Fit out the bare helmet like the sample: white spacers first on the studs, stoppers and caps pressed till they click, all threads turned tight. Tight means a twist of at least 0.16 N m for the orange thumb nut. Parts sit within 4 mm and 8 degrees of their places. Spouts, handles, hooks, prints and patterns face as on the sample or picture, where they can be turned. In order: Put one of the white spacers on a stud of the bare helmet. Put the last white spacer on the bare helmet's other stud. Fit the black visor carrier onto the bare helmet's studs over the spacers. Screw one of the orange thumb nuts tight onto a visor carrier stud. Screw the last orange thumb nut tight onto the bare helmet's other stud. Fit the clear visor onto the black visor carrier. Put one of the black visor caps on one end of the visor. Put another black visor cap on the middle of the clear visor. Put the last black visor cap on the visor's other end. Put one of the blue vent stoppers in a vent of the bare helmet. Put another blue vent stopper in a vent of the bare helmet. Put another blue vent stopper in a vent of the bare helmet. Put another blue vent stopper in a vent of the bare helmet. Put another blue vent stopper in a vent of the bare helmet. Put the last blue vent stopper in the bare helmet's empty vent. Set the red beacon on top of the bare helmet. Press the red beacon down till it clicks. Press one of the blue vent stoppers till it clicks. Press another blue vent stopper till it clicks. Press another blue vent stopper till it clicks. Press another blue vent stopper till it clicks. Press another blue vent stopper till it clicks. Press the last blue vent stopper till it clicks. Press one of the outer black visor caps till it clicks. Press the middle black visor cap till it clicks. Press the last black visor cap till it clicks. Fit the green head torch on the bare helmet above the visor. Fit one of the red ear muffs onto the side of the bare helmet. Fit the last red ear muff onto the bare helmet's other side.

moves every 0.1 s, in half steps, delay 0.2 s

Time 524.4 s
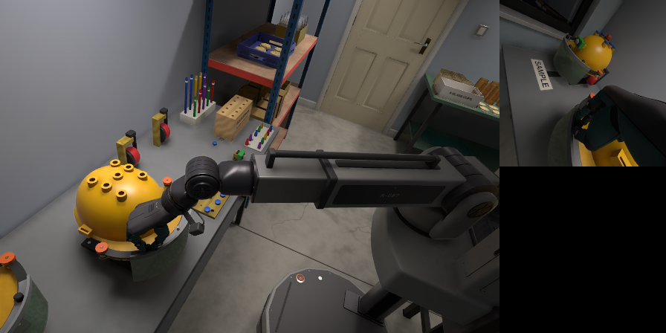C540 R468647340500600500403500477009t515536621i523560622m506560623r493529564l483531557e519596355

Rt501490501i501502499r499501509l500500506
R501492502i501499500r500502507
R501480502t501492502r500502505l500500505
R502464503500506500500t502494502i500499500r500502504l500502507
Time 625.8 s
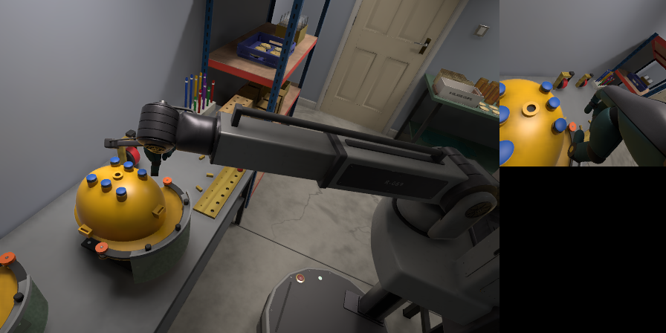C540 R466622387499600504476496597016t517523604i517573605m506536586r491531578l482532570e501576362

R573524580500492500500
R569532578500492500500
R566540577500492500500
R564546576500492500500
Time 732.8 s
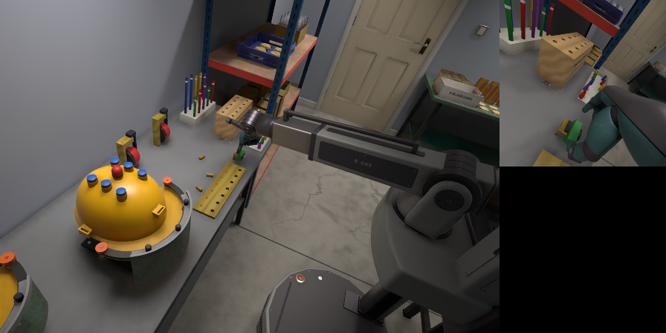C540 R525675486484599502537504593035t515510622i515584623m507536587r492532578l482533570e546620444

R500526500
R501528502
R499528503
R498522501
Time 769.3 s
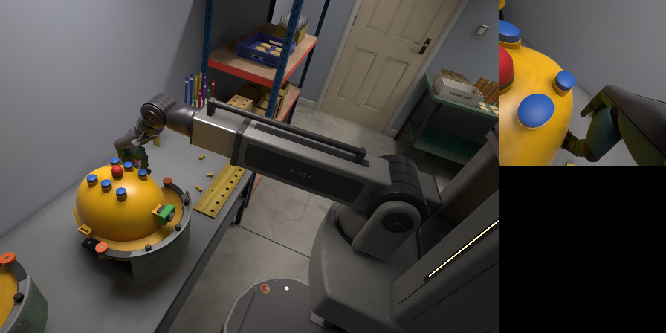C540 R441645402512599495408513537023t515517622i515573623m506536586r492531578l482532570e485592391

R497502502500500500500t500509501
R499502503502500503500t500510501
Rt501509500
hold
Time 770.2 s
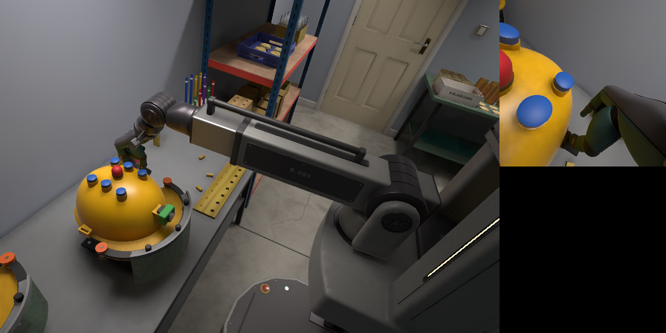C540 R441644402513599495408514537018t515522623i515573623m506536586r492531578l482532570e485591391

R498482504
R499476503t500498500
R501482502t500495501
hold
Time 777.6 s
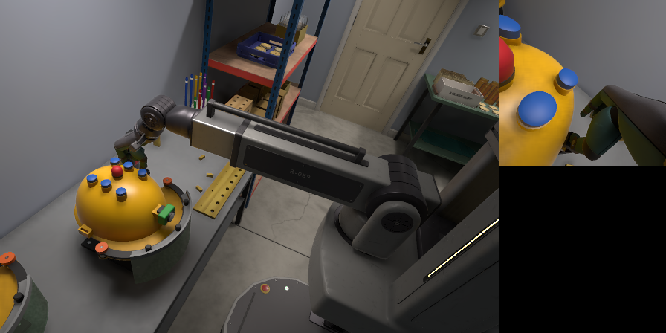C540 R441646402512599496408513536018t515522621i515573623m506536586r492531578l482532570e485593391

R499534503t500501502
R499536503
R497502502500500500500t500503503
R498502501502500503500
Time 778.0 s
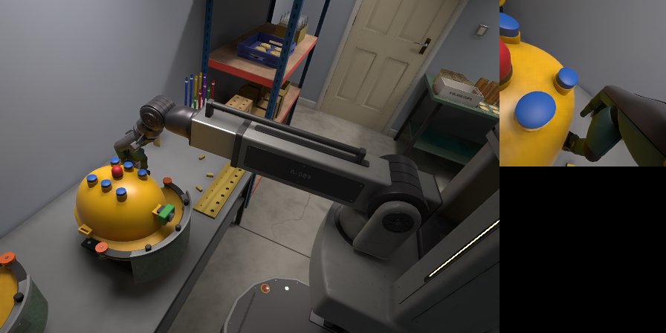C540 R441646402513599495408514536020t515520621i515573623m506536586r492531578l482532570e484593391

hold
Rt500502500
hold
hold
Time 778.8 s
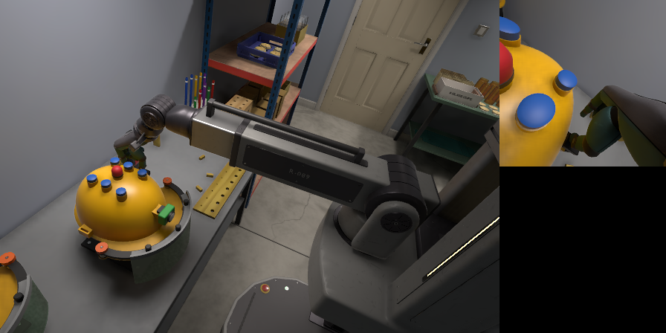C540 R441644402511599496408512537016t515523623i515573623m506536586r492531578l482532570e486591390

R499486503
hold
hold
R493500516
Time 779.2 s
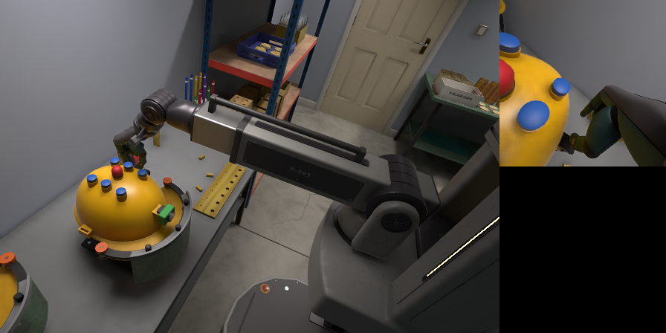C540 R441641402511599496408511537017t515522622i515573623m506536586r492531578l482532570e486589390

R485500534
R475500557498502497500
R470502574496502493500
R464502589496500493500
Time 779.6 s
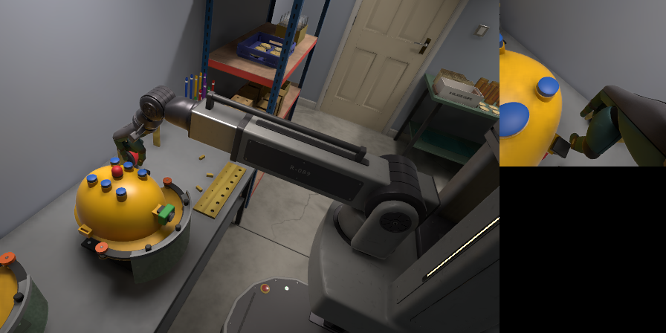C540 R438641409512599496408513537017t515522622i515573623m506536586r492531578l482532570e482588396

R462504597498500492500
R462504600497500490500
R463506599497500490500
R462512597498500492500
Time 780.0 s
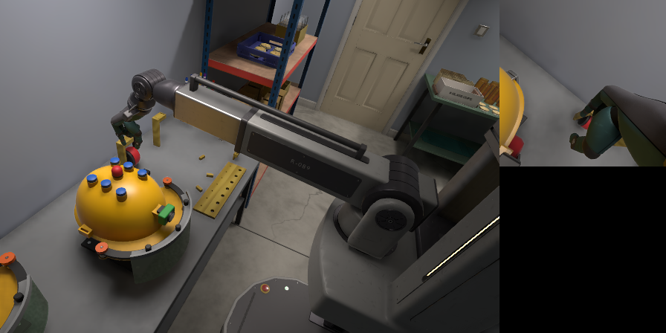C540 R430641429518598493409520536017t515522622i515573623m506536586r492531578l482532570e470588416

R463518594498500492500
R468522587498500492500
R475524575499500494500
R485522553498500497500
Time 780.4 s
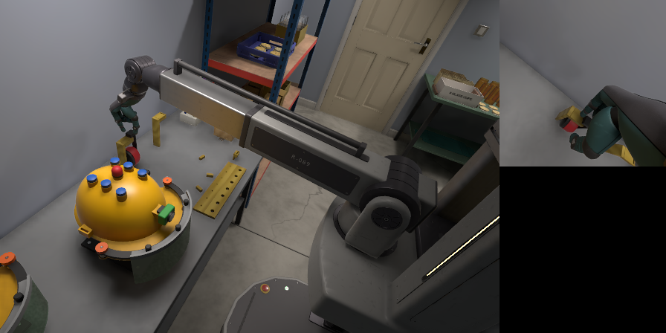C540 R422645449525596490411527536017t515522622i515573623m506536586r492531578l482532570e457590436

R493518535498500497500
R496510516
hold
hold
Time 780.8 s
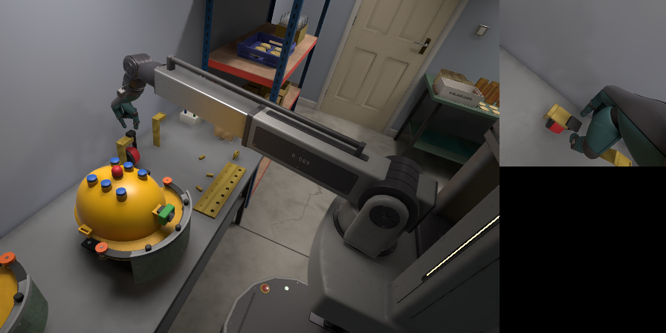C540 R420649458528595488411530535017t515522622i515573623m506536586r492531578l482532570e453593445

hold
hold
R500500500
hold
R499500498
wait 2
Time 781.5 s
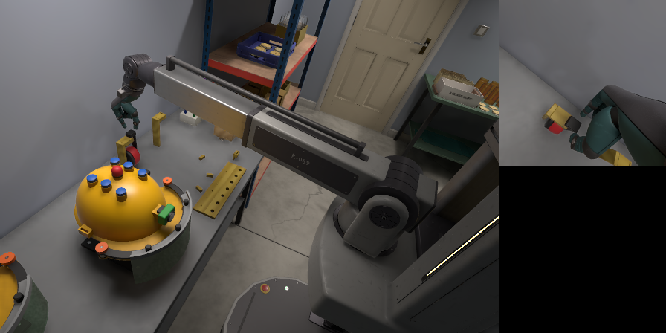C540 R420649458528595489411530535017t515522622i515573623m506536586r492531578l482532570e453593444

hold
R501508502
R501518502
R501524502
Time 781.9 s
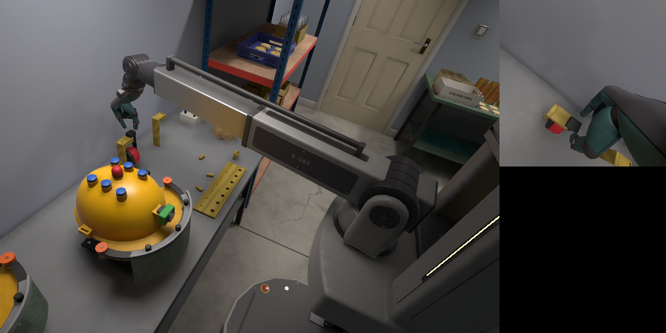C540 R420649457528595489411530535017t515522622i515573623m506536586r492531578l482532570e453593444

R501526502
R501524502
R500518500
R500510500
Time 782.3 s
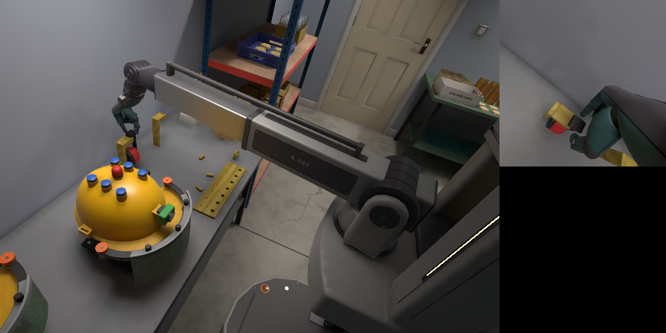C540 R420655458528595489411530535017t515522622i515573623m506536586r492531578l482532570e453598444

hold
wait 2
Rt500503500i501491499
Rt500507500i501490499
Rt500510500i500493499
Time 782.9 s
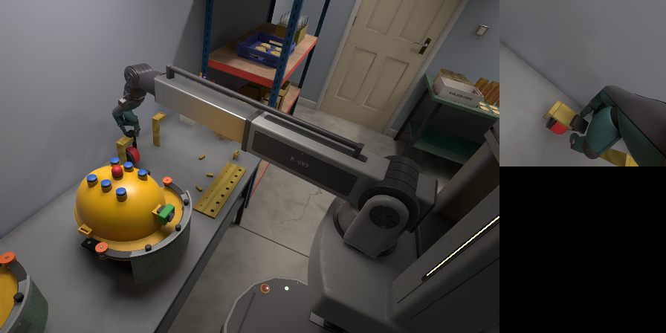C540 R420656458528595489411530535016t515522622i515571623m506536586r492531578l482532570e453599444

Rt499511500i499502500
Rt500501499i500498500
Rt501506497i502489498m500499497r500499496l501499498
Rt501509496i502486498m500498496l502499496
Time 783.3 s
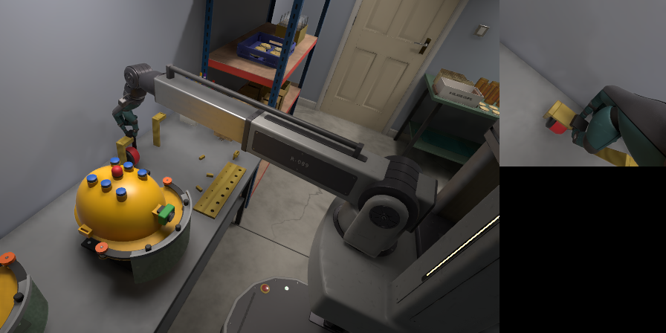C540 R420656458528595489411530535006t515530622i515568623m506536586r492531578l482532570e454599444

Rt501510496m500498496r500499496
Rt501512496i502487497m500498496r500499496l502499496
Rt501514496i502485497m500498496r500499496l501499496
Rm500499496r500499496l501499496
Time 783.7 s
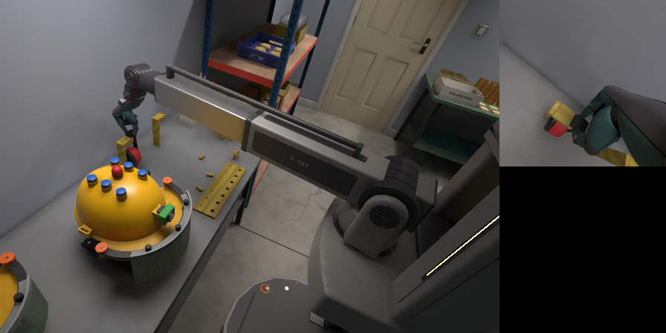C540 R420656458527595489411530535003t515531621i515565623m506534582r492530574l483531566e453599444

Ri502484496m501499496r500499496l501499496
Rm501499496r500499496l501500497
Rt502517494i503482495m500499496r500499496
Rm500499496r500499496l500501498
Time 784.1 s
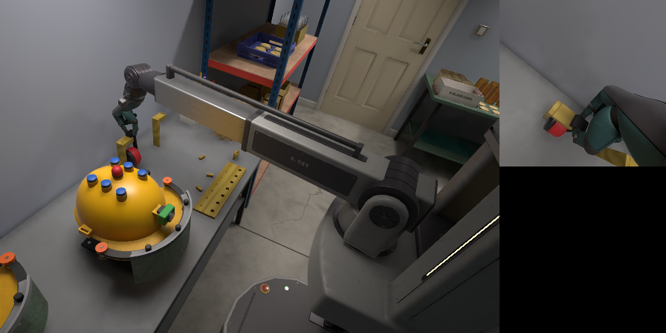C540 R420656458527595489411530535002t515531621i515564623m507533577r492529570l484530561e454599444

Rm500499496r500499496
Rm500500496l500501498
hold
Rm500501498r499501498
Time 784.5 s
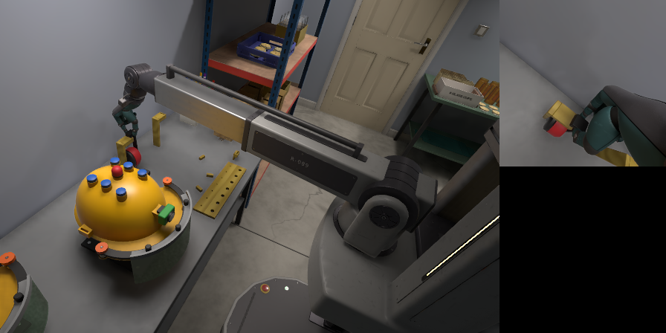C540 R420656458527595489411530535002t515531621i516564622m507532571r492528566l483531558e454599444

hold
Rl501500503
hold
hold
Rr500500498l501499503
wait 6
R500486500
R501472502
R507472500
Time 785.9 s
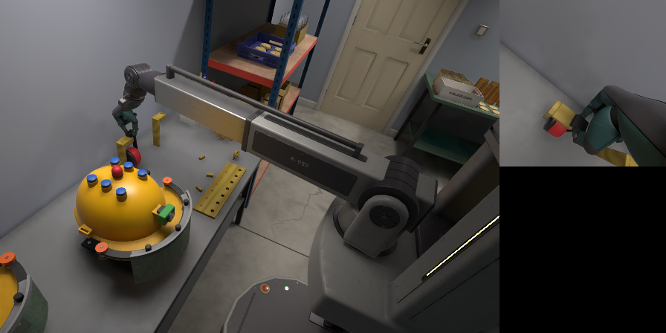C540 R420656458528595489411530535002t515531621i516564623m507533570r492529566l483530559e454598444

R516480500
R528486497
R539492495
R544496495
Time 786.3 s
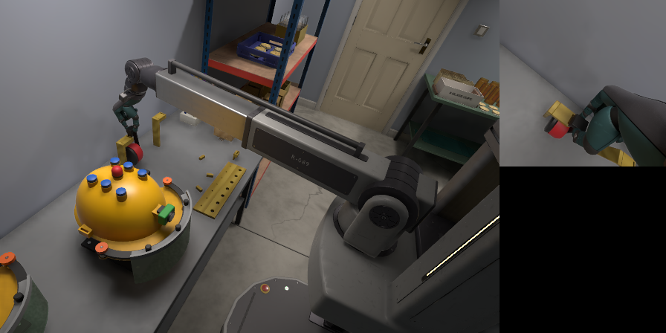C540 R423651457527596489411530535002t515531621i516564622m507533570r492529566l483530559e457594444

R542496492
R540486481
R537474469
R527468451
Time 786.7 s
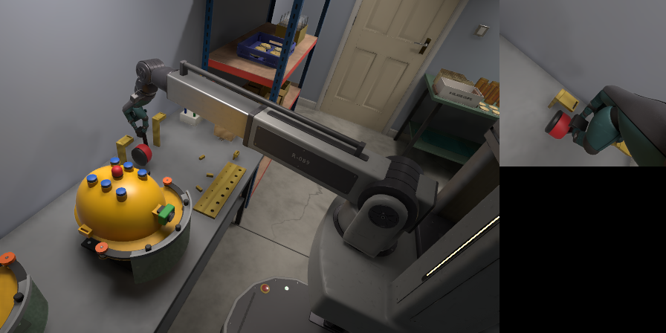C540 R432649455527596489411529535002t515531621i516564622m507533570r492529566l483530559e466593440

R513466436
R491468422500498500500
R471476417500492500500
R465484430499480498500
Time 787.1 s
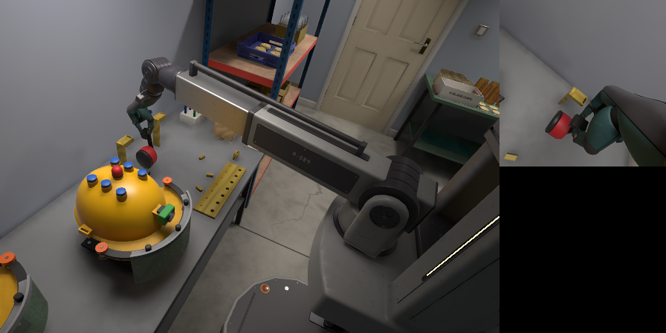C540 R436642443527596489411529535002t515531621i516564622m507533570r492529566l483530559e470587428

R468492447501468497500
R469496456502464499500
R467498457504464500500
R466500459504464500500
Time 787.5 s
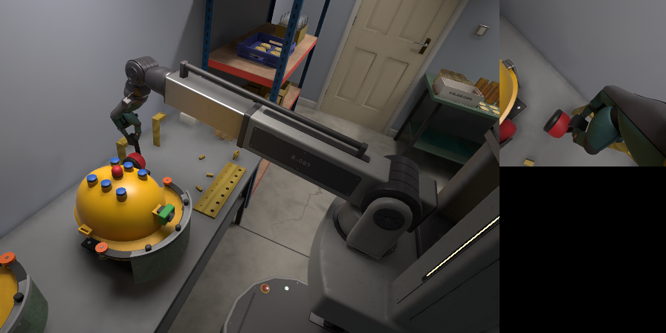C540 R430640429530595496407530519002t515531621i516564622m507533570r492529566l483530559e463585418

R467500459505464501500
R468500461508464502500
R468502458510464501500
R469504460510464501500
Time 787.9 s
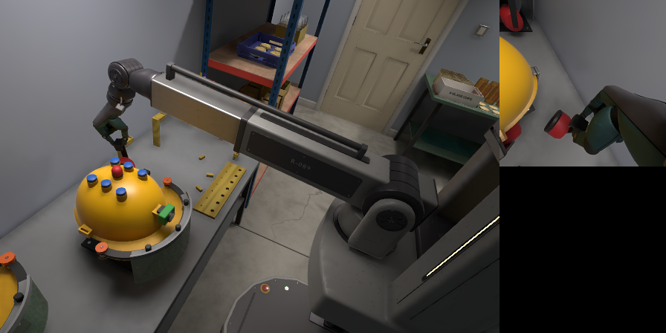C540 R422640420529595508405529494002t515531621i516564622m507533570r492529566l483530559e456585411

R469504460508464502500
R468504461509464504500
R468504461509464504500
R470504462508466505500
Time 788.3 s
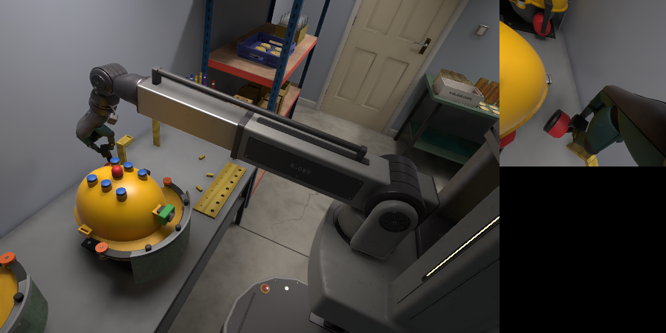C540 R415640411523594523409530470002t515531621i516564622m507533570r492529566l483530559e450586403

R469506460509466507500
R470506462509464507500
R472506461506464506500
R472506461504464507500
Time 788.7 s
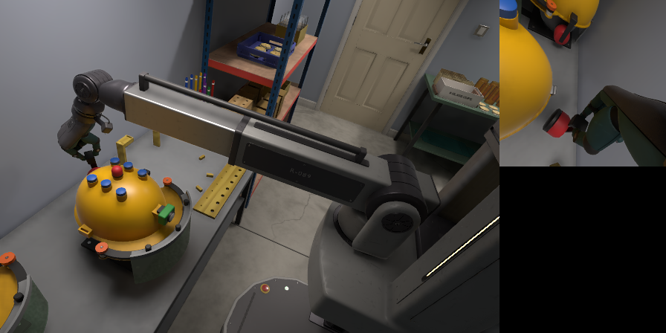C540 R408642402512593535419529449002t515531621i516564622m507533570r492529566l483530559e445587395

R472506461504464507500
R474508460503464505500
R474508460502464503500
R475506459501462502500
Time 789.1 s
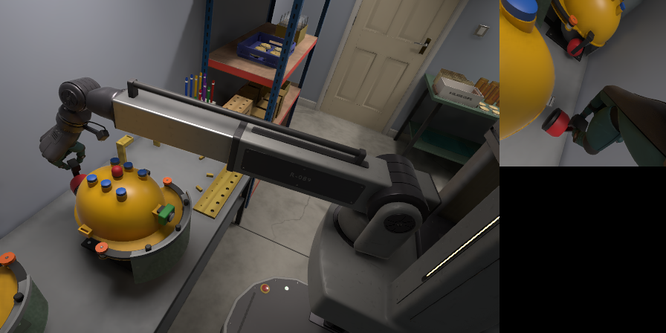C540 R401643393497592540435529429002t515531621i516564622m507533570r492529566l483530559e441589390

R477506458501462502500
R479506457500464500500
R481508456499464498500
R484508454498464497500
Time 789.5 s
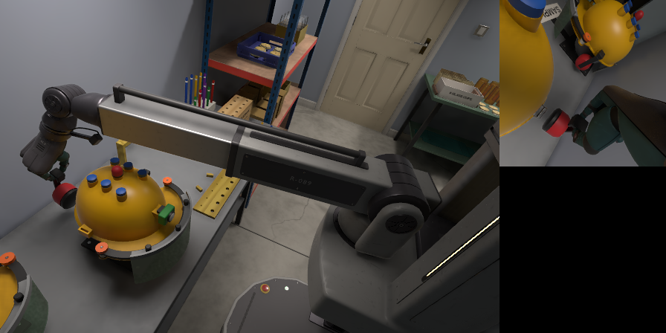C540 R395645383484591539458529414002t515531621i516564622m507533570r492529566l483530559e435591385

R488506453497464495500
R494504455499464494500
R497504453500464493500
R505504453499464491500
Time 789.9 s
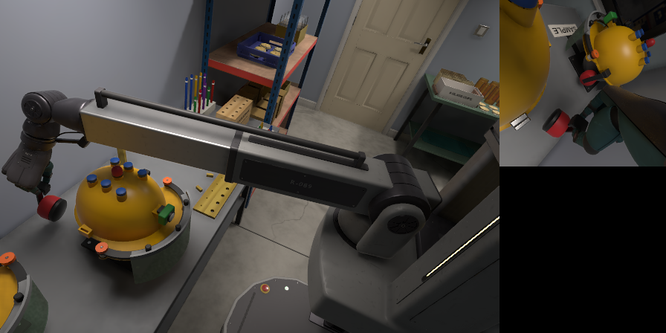C540 R391647372477592532484529406002t515531621i516564622m507533570r492529566l483530559e428592379

R512502453498464489500
R518500456500464488500
R522498459503464489500
R529498462503464489500
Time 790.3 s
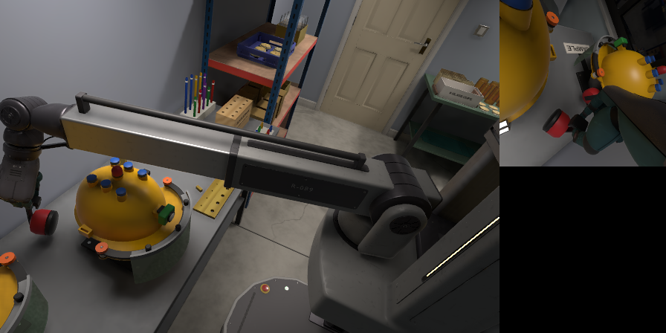C540 R393648361475593525513529405002t515531621i516564622m507533570r492529566l483530559e422592371

R532496464503466489500
R534494468506466490500
R537494469506464490500
R541494471506464490500
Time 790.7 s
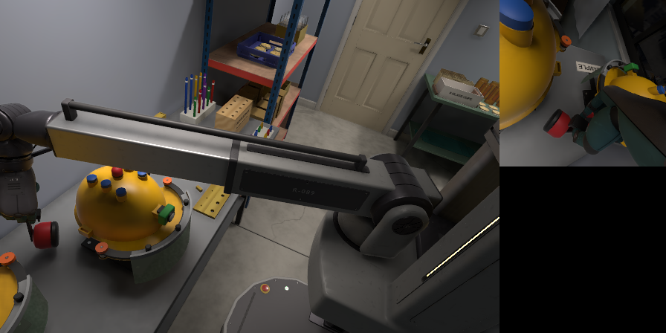C540 R399647353476595521540530414002t515531621i516564622m507533570r492529566l483530559e422591362

R543492474507466491500
R543492474507464491500
R545492478505464492500
R545492478504464495500
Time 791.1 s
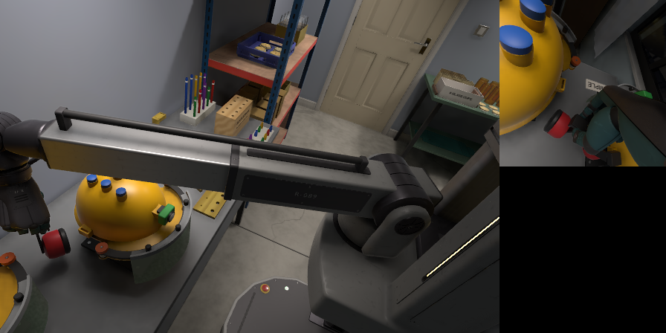C540 R408646346476595519564530430002t515531621i516564622m507533570r492529566l483530559e425590353

R545490482505464497500
R542490484505468497500
R538492486503472498500
R529494490501478497500
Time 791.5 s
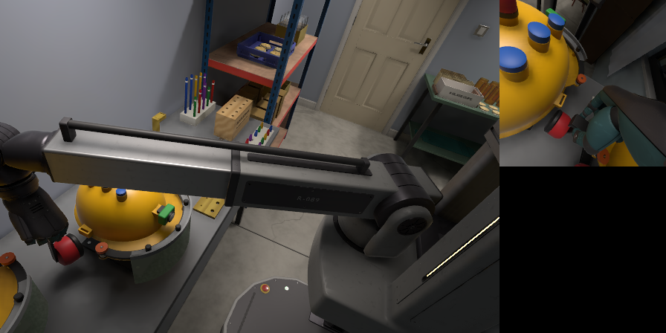C540 R418644341474595516582531452002t515531621i516564622m507533570r492529566l483530559e432589344

R519496493499484498500
R511498498
hold
hold
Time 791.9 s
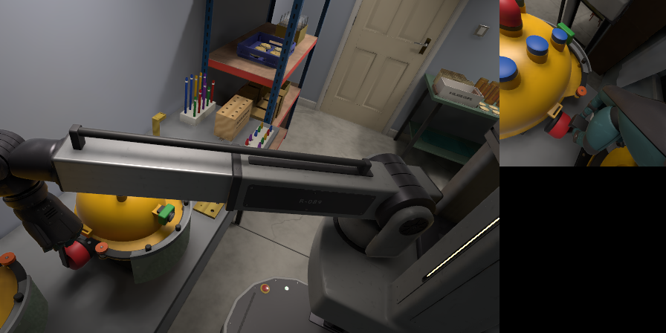C540 R424643338473595512589530465002t515531621i516564622m507533570r492529566l483530559e437588341

R499500503502500499500
hold
hold
R499498503
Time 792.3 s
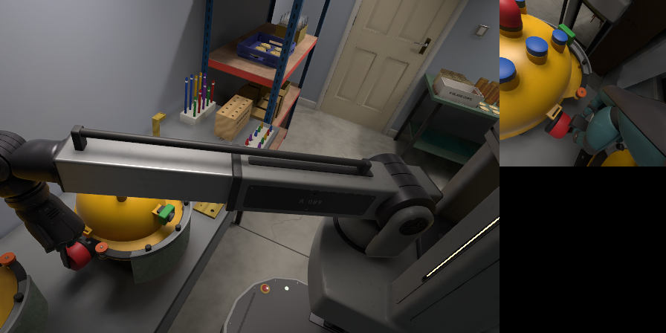C540 R424644338473595513589530465002t515531621i516564622m507533570r492529566l483530559e436588341

hold
hold
R500498504
hold
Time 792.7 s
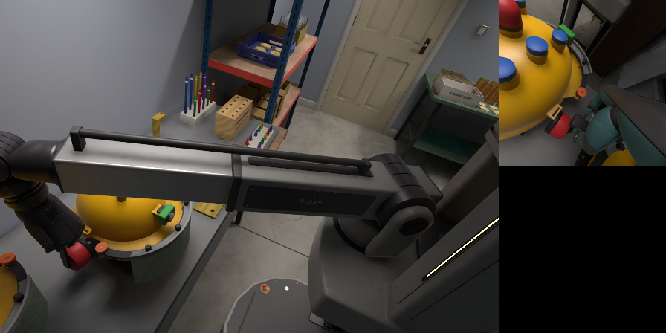C540 R424643338473595513589530465002t515531621i516564622m507533570r492529566l483530559e436588341

hold
hold
R500498507501500497500
R500500512500502493500
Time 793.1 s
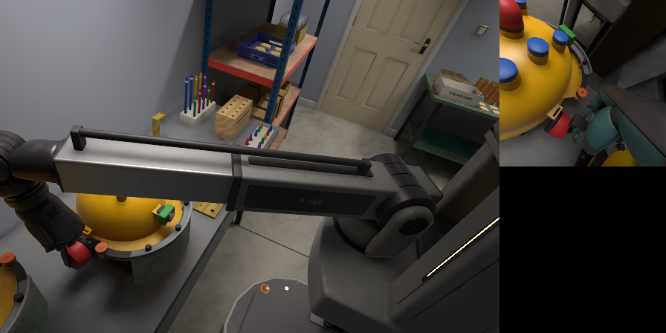C540 R424643339473595513589530465002t515531621i516564622m507533570r492529566l483530559e436588341

R502500515500502488500
R501500518500502488500
R506502522500500493500
R511502526
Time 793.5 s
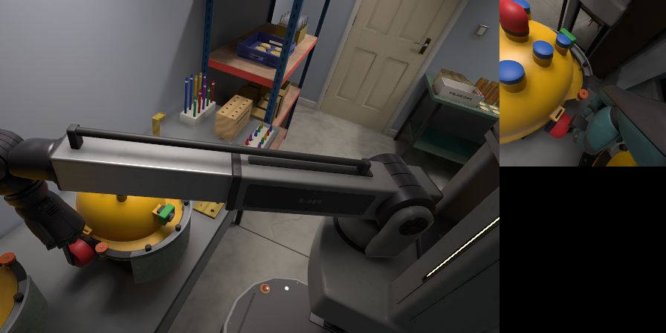C540 R425644341479597513590524464002t515531621i516564622m507533570r492529566l483530559e433589344

R511500526501500502500
R509500523
R504500514
hold
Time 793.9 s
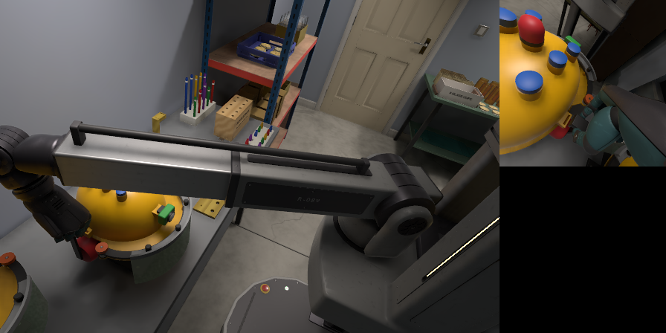C540 R427644346480597514590523464002t515531621i516564622m507533570r492529566l483530559e435590348

hold
hold
hold
R501498502
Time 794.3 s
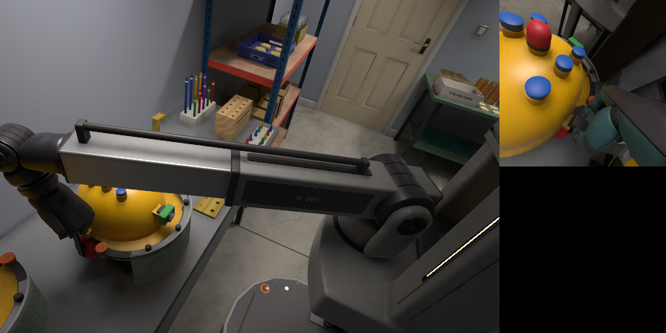C540 R427644347480597514590523464002t515531621i516564622m507533570r492529566l483530559e435590348

R503500501500502500500
R504504500499506498500
R503508501
R500510504
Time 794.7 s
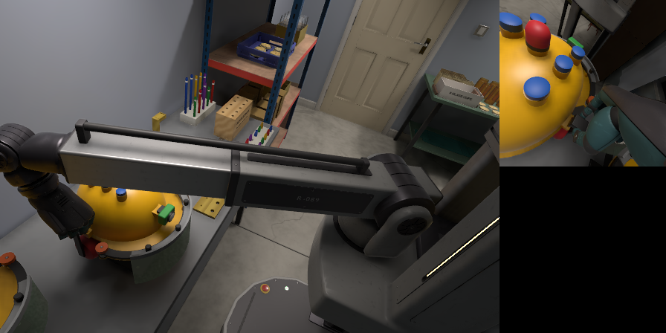C540 R427645347481597514590523463002t515531621i516564622m507533570r492529566l483530559e435590348

R500510504
R501512502
R499514503
R499516503
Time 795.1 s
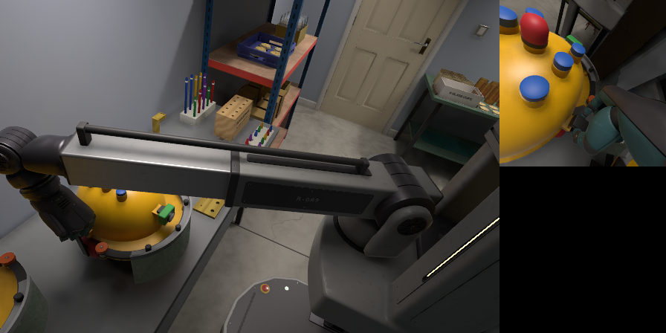C540 R428646347481597514590523462002t515531621i516564622m507533570r492529566l483530559e435592348

R499498503
hold
hold
hold
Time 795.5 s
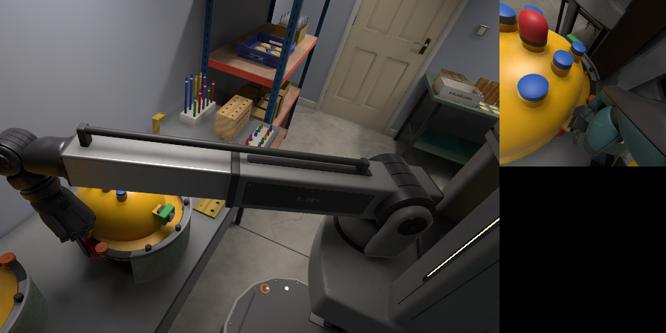C540 R428646347481597514590523462003t515530621i516563622m507533570r492529566l483530559e435592348

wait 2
Rt501509497i501492498r500500499l500500502
Rt501500500i501500500r500499500l499500500
Rt500499500i500501500r499500500l501500500
Rr500500499l501500500
Rt500499500i499500500r500501500
Ri500501500
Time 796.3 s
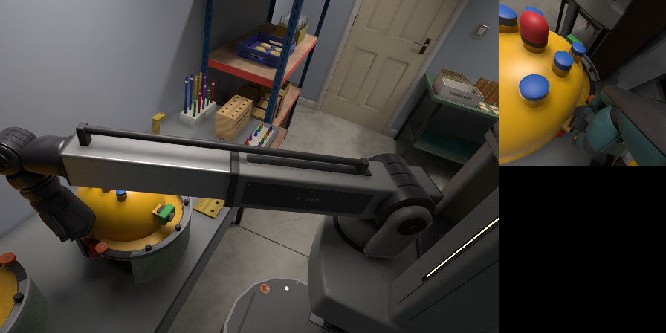C540 R428646347481597514590523462006t515528621i516565622m507533570r492528566l482530559e435592348

Rt500495500i500505500m500500501
Rt500495500i500507500m500502505r499500503l500501504
Rm500501510l500501505
Rm499502512r499500503l500503506
Rr500501503l500502507
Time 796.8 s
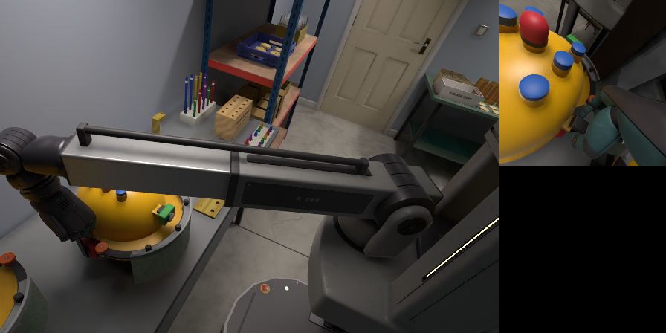C540 R428646347481597514590523462014t515523622i516571623m507534575r492529569l482530562e435592348

Ri499501500m500501503r500501503
Rm500501503r500501503
Rm500501503r500501503l501501503
Rr500501503
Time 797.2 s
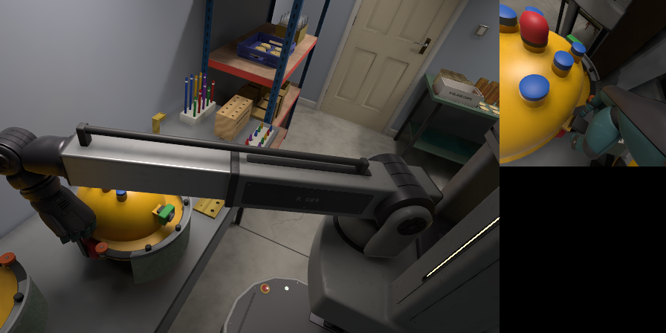C540 R428646347481597514590523462016t515523621i515573623m507535584r492530575l481532568e435592348

R499494503m500501502r499501503
R499484503
R501482502498508501500
R504486500497516499500
R505488497496524498500
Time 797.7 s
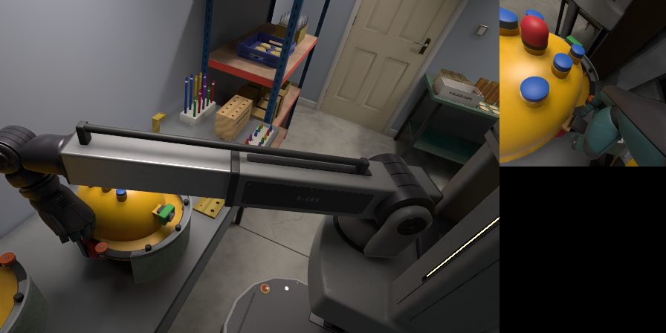C540 R428644347482597514589523461017t515522621i515573623m507536586r491531578l482532570e435589349

R505488497496530498500
R508490498495532499500
R510496497492534498500
R510500494492532498500
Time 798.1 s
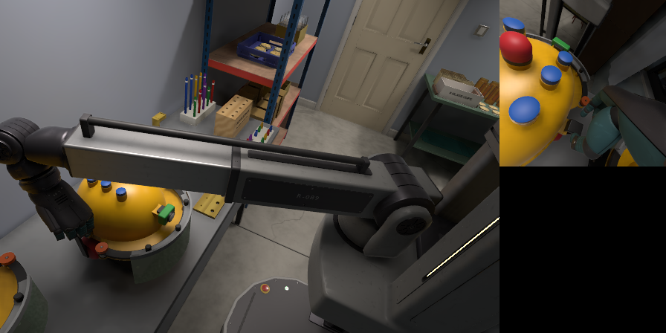C540 R429642346486598515580521444017t515522621i515573623m507536586r491531578l482532570e437588352

R510502494495528499500
R508502498496522500500
R504502500497516502500
R504500502498508501500
